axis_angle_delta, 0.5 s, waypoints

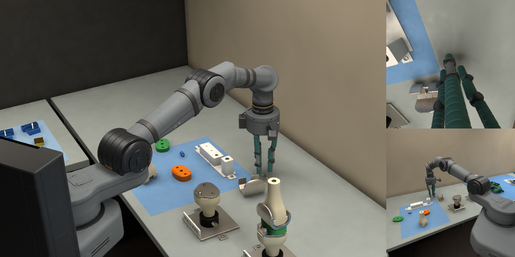R 687 -210 29, -1 0 -100, 100 -8 -1, 29. Base. Camera -870 -928 1081, 75 46 -47, 50 -86 -5

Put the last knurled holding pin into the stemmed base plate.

position: 0.2 0.1 -1.6; rotation: -0.89 0.04 0.46 0.4
base: 0.0 0.0 0.0
